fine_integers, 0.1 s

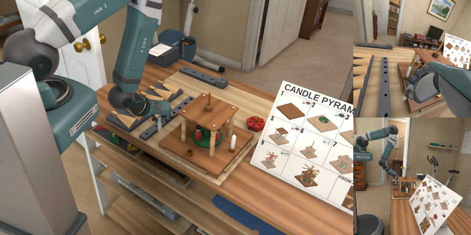R 385 -144 112, 35 20 -91, 56 -83 4, 6, tips 15 35 124, 24 55 125, 7 57 125. Base. Camera -418 -545 843, 72 30 -63, 38 -92 -1
38457,-14376,11180,-28601,-8816,-6190,582,1542,3541,12394,2397,5514,12479,687,5733,12486,0,0,0

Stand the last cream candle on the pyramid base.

34895,-18572,10931,-29472,-6705,-6194,0,1550,4637,12062,2286,5067,12308,640,5140,12202,1,-1,4
